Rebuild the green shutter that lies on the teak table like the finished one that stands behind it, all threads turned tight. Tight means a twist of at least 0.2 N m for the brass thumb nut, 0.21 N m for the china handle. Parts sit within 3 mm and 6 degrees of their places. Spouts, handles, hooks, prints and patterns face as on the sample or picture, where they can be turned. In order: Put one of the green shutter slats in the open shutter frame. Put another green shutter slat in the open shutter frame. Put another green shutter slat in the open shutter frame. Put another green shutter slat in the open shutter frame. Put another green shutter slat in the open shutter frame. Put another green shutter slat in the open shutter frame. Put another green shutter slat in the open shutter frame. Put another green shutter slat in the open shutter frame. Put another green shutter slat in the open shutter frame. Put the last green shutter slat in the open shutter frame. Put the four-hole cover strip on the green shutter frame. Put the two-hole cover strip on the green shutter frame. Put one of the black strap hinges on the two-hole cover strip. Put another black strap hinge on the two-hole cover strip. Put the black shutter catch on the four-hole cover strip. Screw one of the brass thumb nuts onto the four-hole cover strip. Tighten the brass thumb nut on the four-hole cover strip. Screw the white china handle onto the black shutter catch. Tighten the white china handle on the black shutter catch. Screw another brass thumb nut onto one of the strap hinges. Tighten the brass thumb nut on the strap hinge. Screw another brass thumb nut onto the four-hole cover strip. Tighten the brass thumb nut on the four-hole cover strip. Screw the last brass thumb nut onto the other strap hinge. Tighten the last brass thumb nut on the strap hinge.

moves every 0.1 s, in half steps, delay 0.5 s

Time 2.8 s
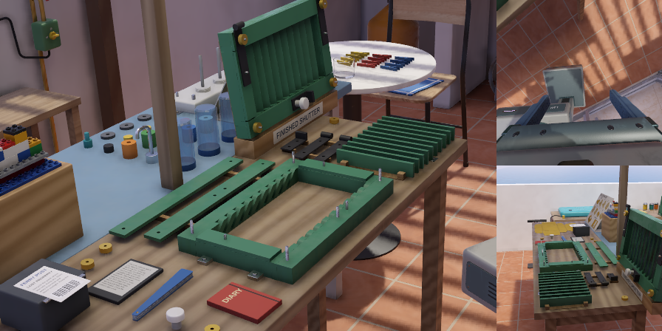C523 R652644641500600500587500549110e647541565

hold
B504500504
B516500516
B532501532
R496502505 B546502547
B555503555
R497500500 B559503558
B558503557
B552503551
B542502541
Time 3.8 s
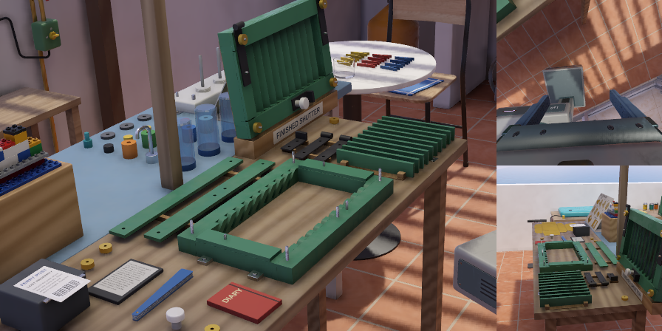C523 R642644648500600500584500554110e644541570

B528501526
hold
R506498498
hold
hold
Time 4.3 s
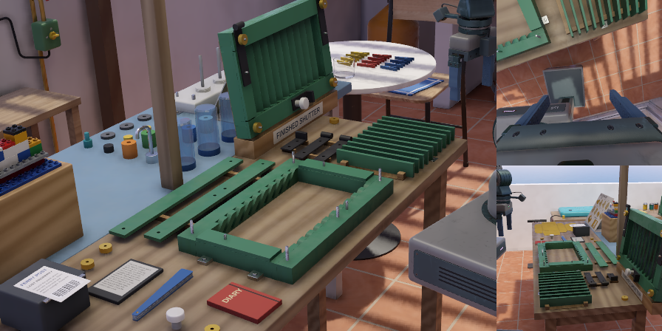C523 R606644669500600500571500570110e624541592

hold
hold
hold
R488514510500498500460
R475530524500496500460
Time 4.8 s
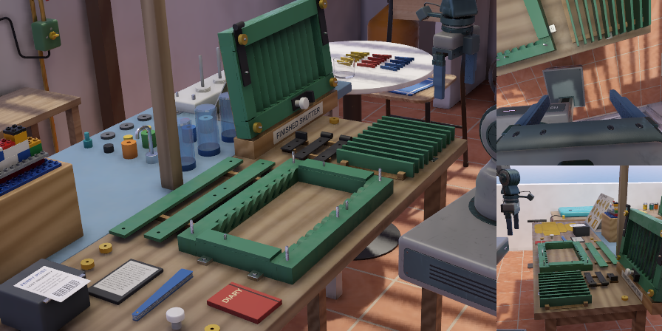C523 R601644671500600500569500572110e618541597

R455552541500494500460
R441566553500492500460
R433576558500490500460
R431580562501488502500
R429582563501488502500
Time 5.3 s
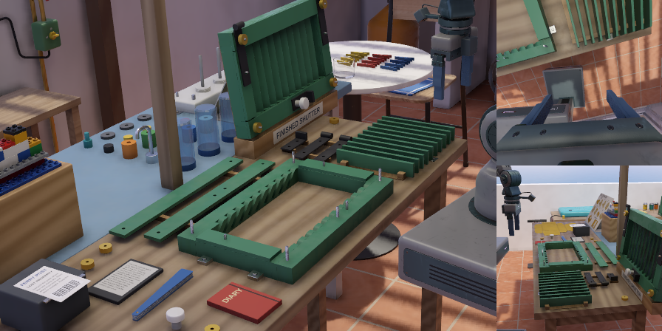C523 R599646672500600500569500573083e617541598

R430582565501490502500
R433578561501490502500
R438572555501490502500
R452554544
R468536531501496502500
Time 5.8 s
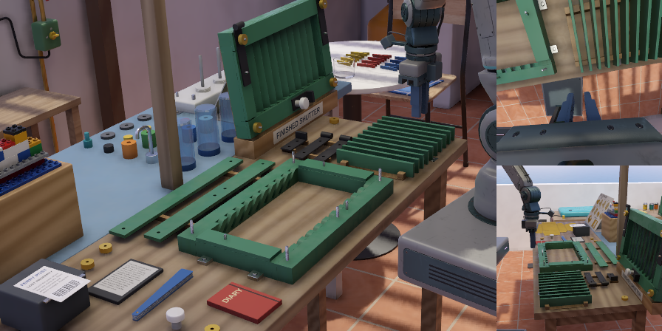C523 R584664686500600499562500578018e597545619

R484516515
hold
hold
R500500500
R498502501
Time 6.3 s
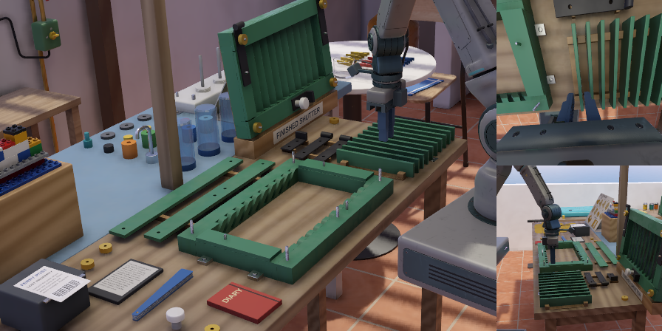C523 R568682700500600499557501582018e580558639

R493516504
R487530506502500499500
R482546509
R483552511
R488546508
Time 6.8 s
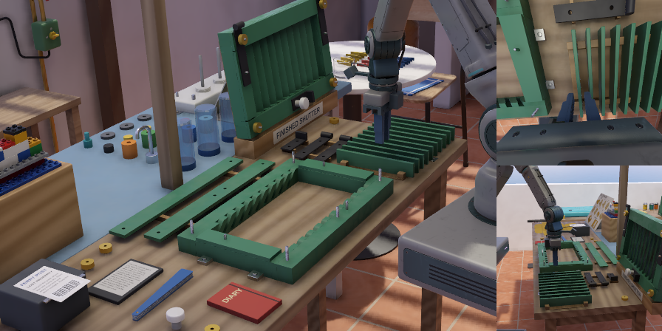C523 R567683701499600500556501583018e579560642

R493534504
R497518502
hold
hold
R499498498500498500482
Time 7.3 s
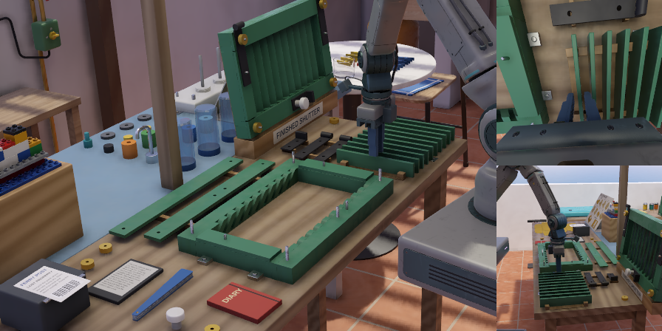C523 R564693703500600500556500583018e575566647

hold
R500500500
hold
hold
hold
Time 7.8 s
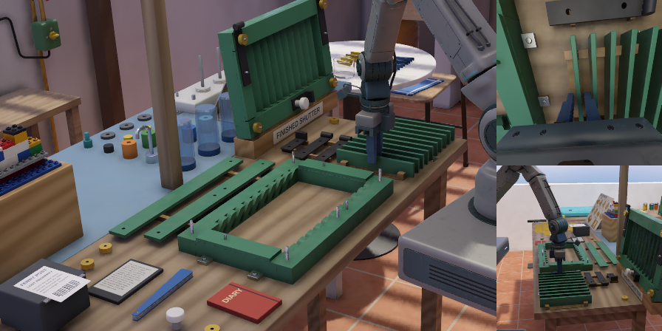C523 R563697703500600500556500583015e574569650

R500478500
R498450497
R487418484495500503500
R472406465487502509500
R445430435473500518500
R420466407463500524500e511488488
R405492392457500529500
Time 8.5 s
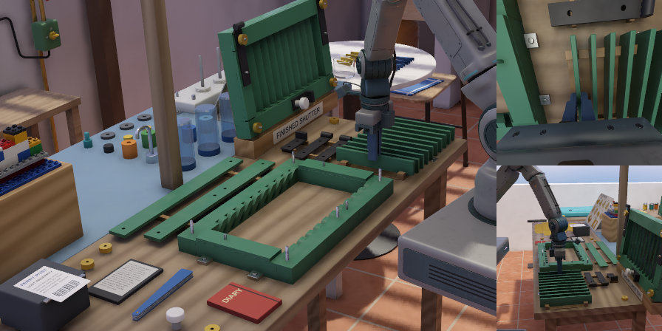C523 R563694704500600500555500583007e574568649

R402498387455500530500
R405498388455500530500
R403498389458500530500
R403500389461500528500
R407500391468500524500
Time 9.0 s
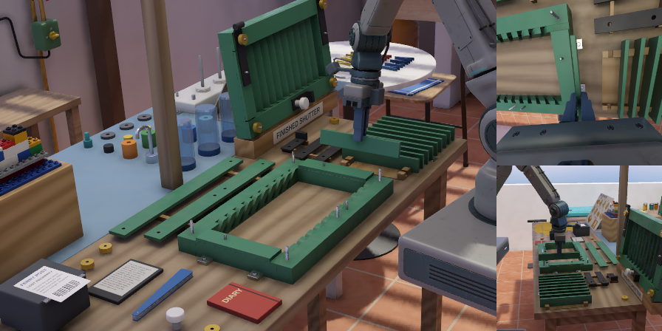C523 R550678688487597480554524581007e580559640

R409504395477500515500
R410508396487500509500e461510485
R412514400
R420520407497500499500
R436530420496498498500
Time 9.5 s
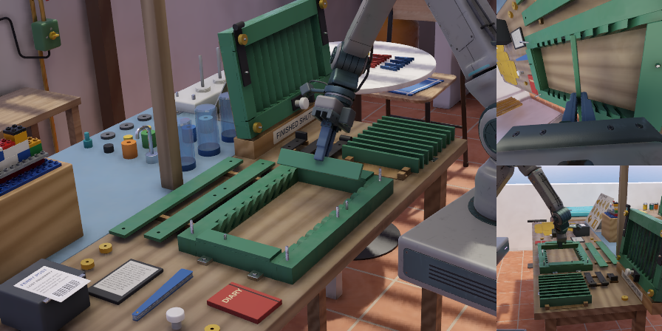C523 R525677659465578448543563565007e579562644

R452538438498496497500
R466538455498496497500
R476532468498496497500
R489520483
hold
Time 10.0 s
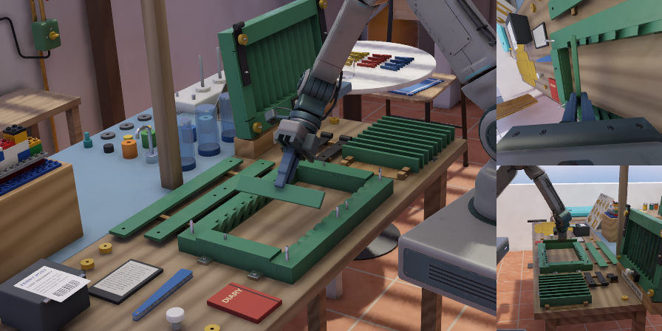C523 R504680634462571441540570559007e569565641

hold
hold
R503498498
R508498494
hold
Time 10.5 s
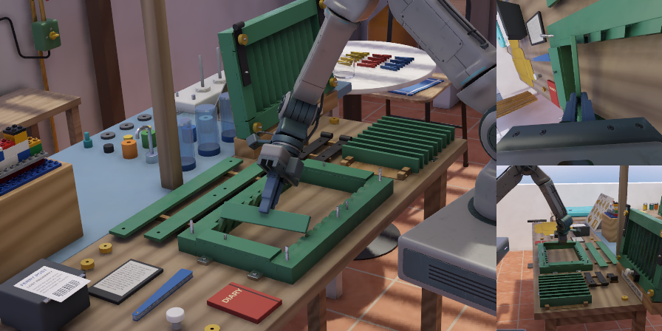C523 R497688624466571438540570559007e560571641

hold
hold
R498504497
R494510492
R492514491
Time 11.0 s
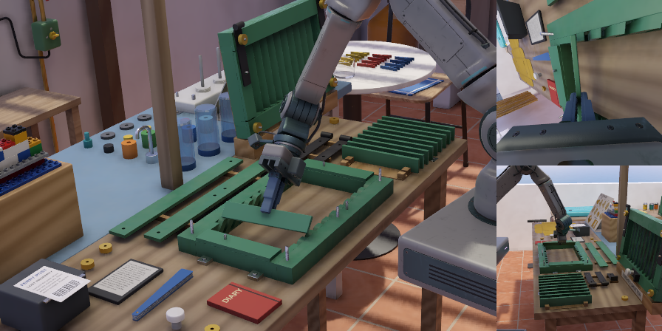C523 R498688624465571439540570559007e561571641

R489512491499502503500
R491514489501504504500
R491516487502504503500
R492520484504504502500
R488528479505506504500
R487530477
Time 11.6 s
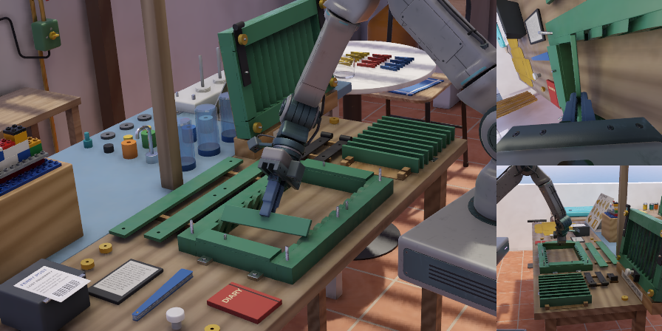C523 R497690622465571439540570559007e560572641

R488528482505502504500
R494522487
R494522487
hold
hold
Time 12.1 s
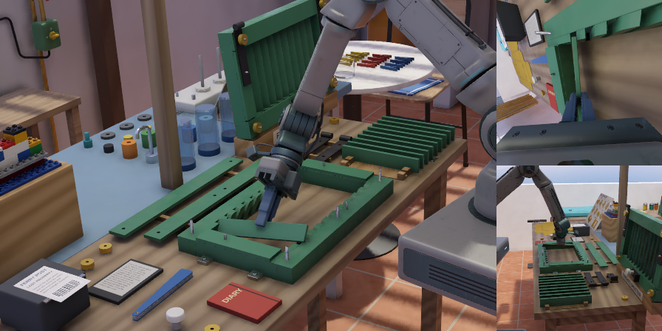C523 R495694619462570440540571557007e558574642

R501510497
R506500506
R514488514
R520476523
R519468526e519476490
R518468527e519476490
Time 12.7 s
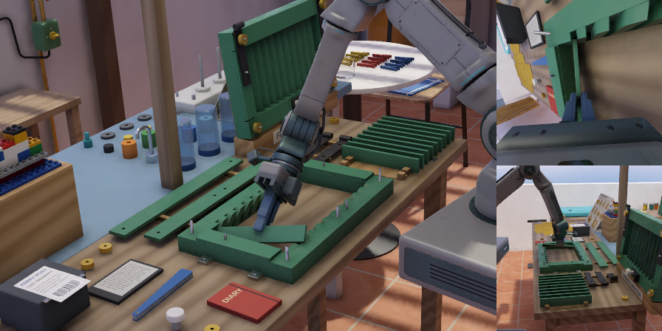C523 R494695618459569440540572557007e558576643

R516472525e517480493
R514476522e517484496
R509486513e511492498
Re504496499
hold
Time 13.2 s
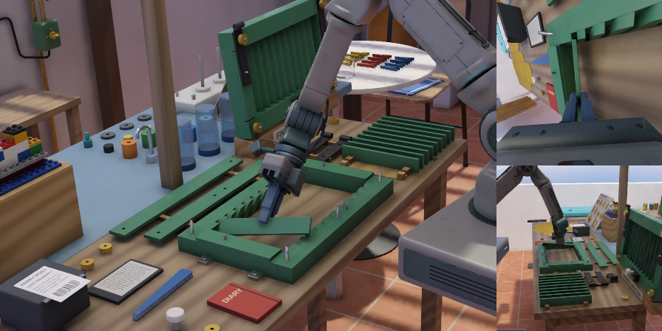C523 R497691621460571442539571559007e561571641

hold
hold
R499500498
hold
R499500496
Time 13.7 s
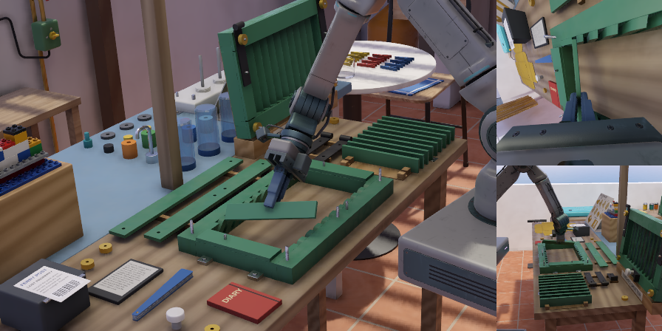C523 R500686626460571442540571559007e564568640

hold
hold
R500500500
hold
R497502499501504504500
R490506499505512511500
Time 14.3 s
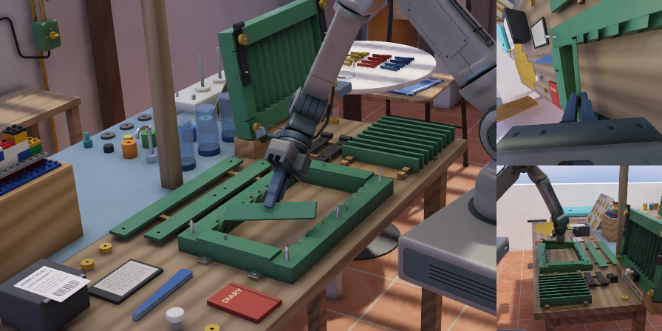C523 R499686625460571442540571559007e564568640

R486510500510518515500
R486510500512518514500
R490508499509514511500
hold
R500502500
hold
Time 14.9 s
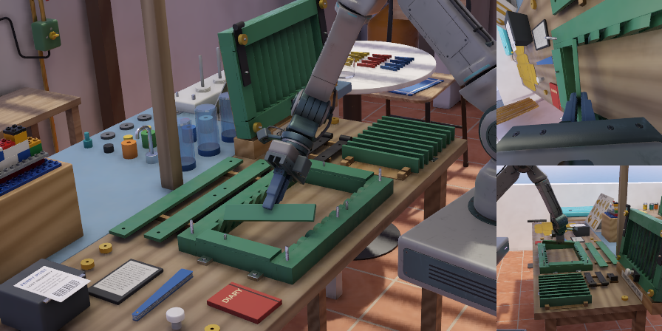C523 R498686625456570444539571558007e565568641

hold
hold
hold
R501500502
hold
R501498502
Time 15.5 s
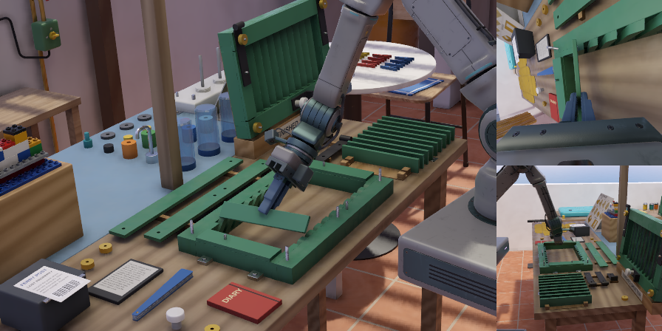C523 R496688625445570453540571559007e567568643

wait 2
R498506497
R493510493500502500500
R489512491
R489512491
R491514489501502502500
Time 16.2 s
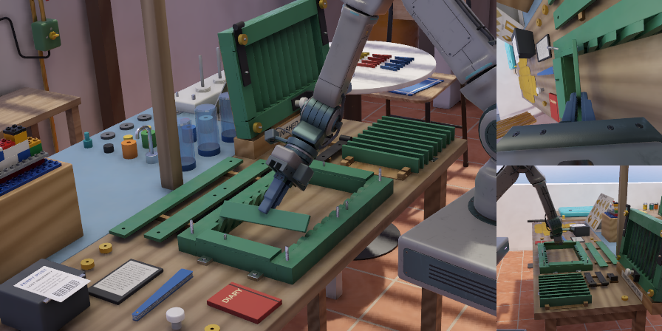C523 R496688625445570453540571559007e567568643

R492514488503504505500
R490518485503506505500
R488522482502504503500
R487524480501502502500
R488522482501502502500
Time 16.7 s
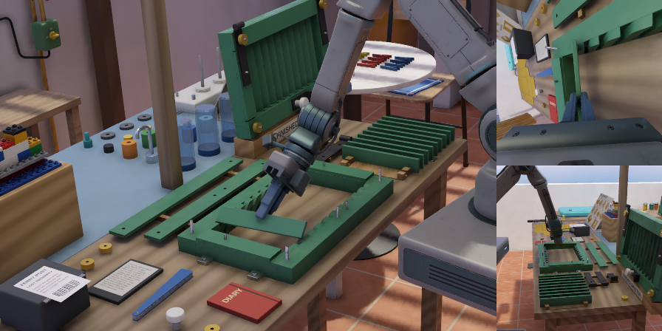C523 R494691623445569454540571558007e565570644

R492514488
hold
hold
R501498502
R501498502500500500511
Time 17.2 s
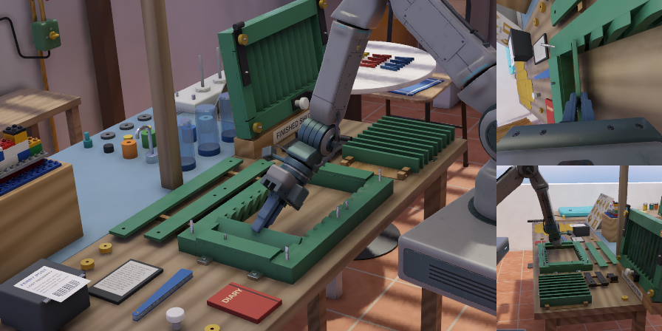C523 R492696618441569457540571558007e562574646

hold
R500500500
hold
hold
R513486508
R524470515
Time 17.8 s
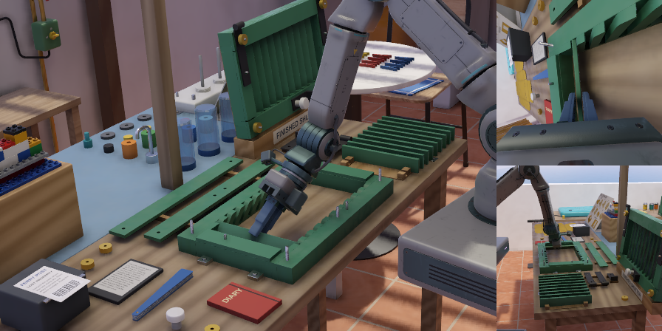C523 R491697618441569458540571559018e560575646

R530448521
R533436524502500499500
R547440546506498491500
R567458569511498483500
R580480589514498481500
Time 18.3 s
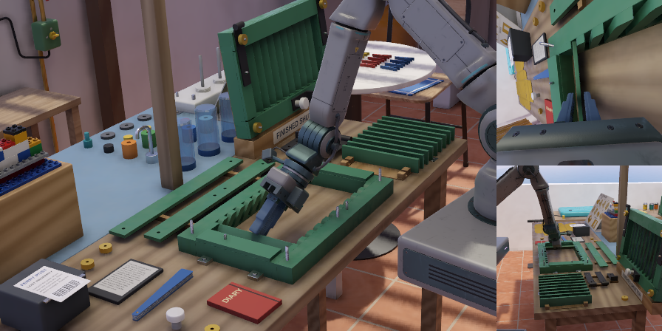C523 R493695619441569458540571559018e561574646

R585496597515496478500
R588502600516496477500
R588504600518496476500
R588504600518496476500
R589504602516496477500
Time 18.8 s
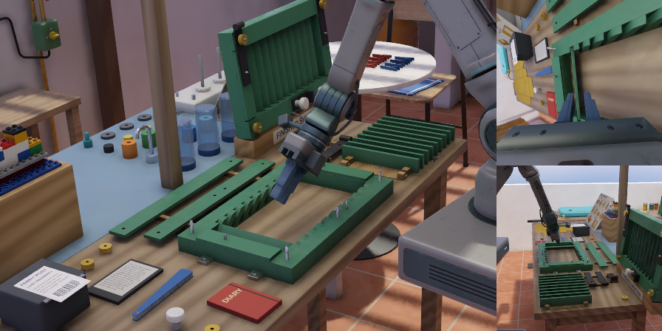C523 R505682631446575461544564563018e574561639

R589504602516496477500
R590502601518496476500e497504502
R588502600518496476500
R588502600518496476500
R589504602519496478500
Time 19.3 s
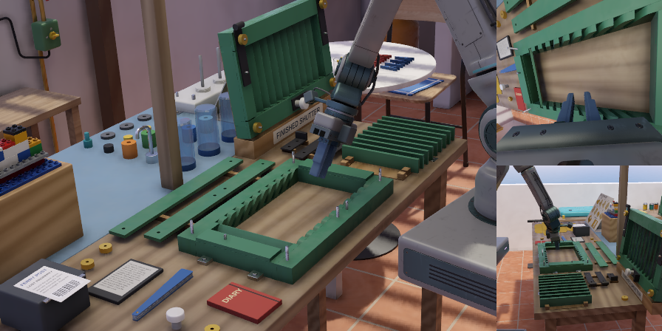C523 R528682657463589472552545572018e581556636

R588502600519496478500
R584500595517496479500
R578500590516496480500
R561500570515498486500
R540500546509498489500
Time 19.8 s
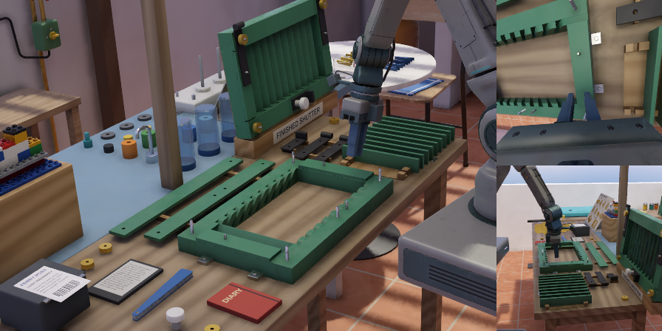C523 R551683683483597485557522579018e581557638

R517500522
R506500508
hold
hold
hold
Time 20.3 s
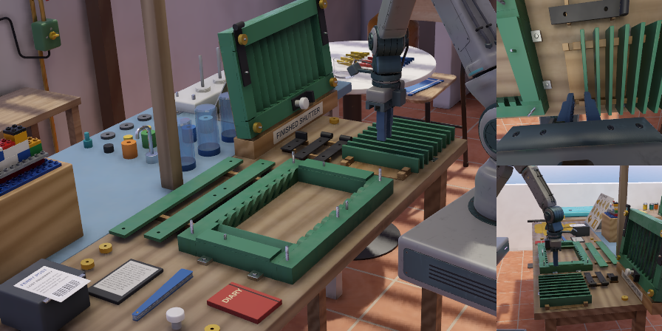C523 R570683705498600498556502583018e581561644

hold
R493518504
R487534509e479522519
R482550512
R482554512503500501500
R487550509
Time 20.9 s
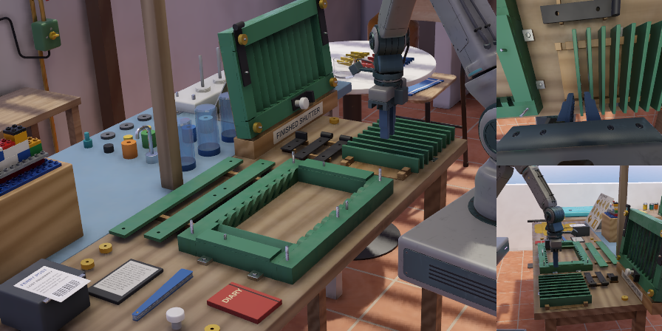C523 R571683707500600499556501583018e581562645

R492536505
R496520501500500500500
hold
hold
R500498500500500500482
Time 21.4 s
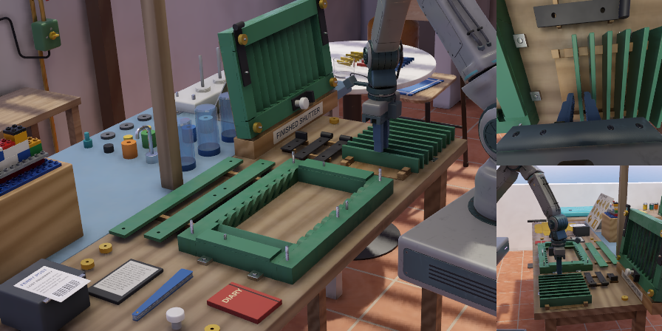C523 R567693709500600500556500583018e576567650

hold
hold
hold
hold
hold
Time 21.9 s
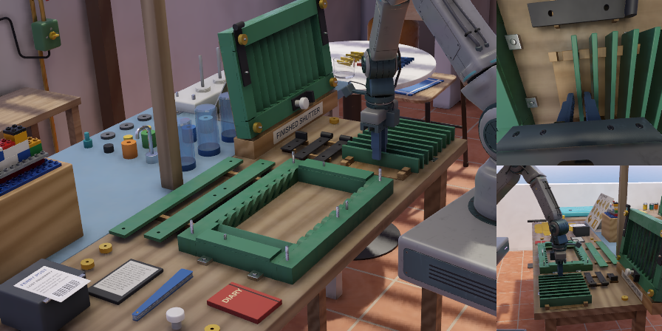C523 R567697709500600500556500583015e575571653

R500476500
R499450498498500501500
R488420486495500503500
R471408467487500509500
R443430435475500517500
R420464407463500524500
R408490393457500529500
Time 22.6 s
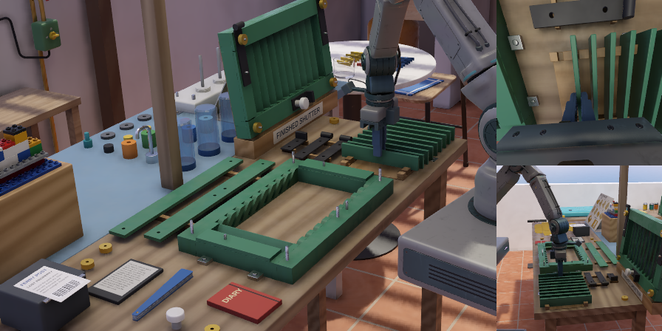C523 R567694709500600500556500583007e575570652

R404496391456500531500e499508510
R403498389456500531500
R403498389455500530500
R404500391460500526500
R406502394468500524500
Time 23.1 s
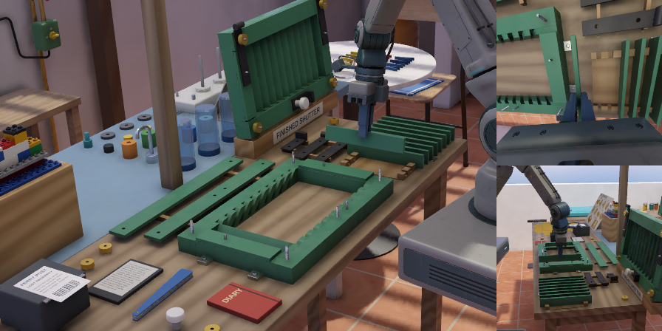C523 R554678694487597480554524581007e580561644

R408504393479500516500
R410508396487500509500
R412514400
R421522409496500501500
R437530422496498498500e451518484
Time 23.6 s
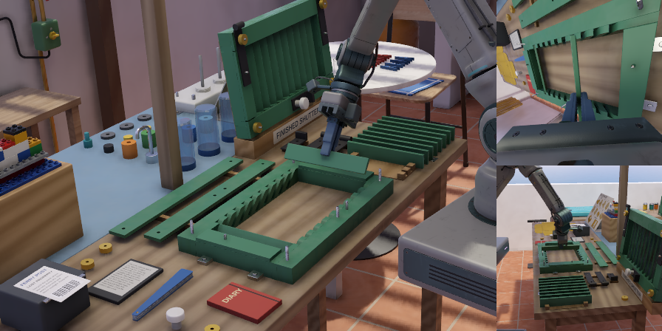C523 R529677666465578448543563564007e579564647

R452538438498496497500
R466538455498496497500
R477534469498496497500
R489518483
R496506493
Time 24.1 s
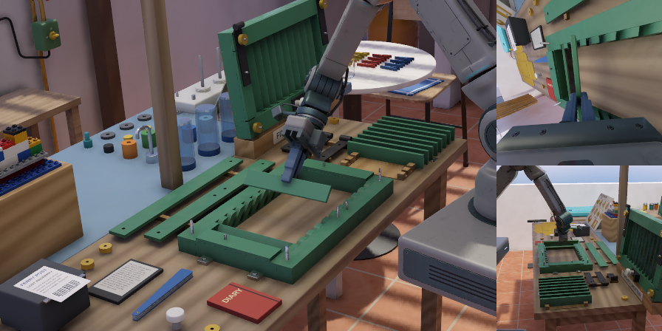C523 R507681640461571441540571558007e571566644

hold
hold
hold
hold
R496506498
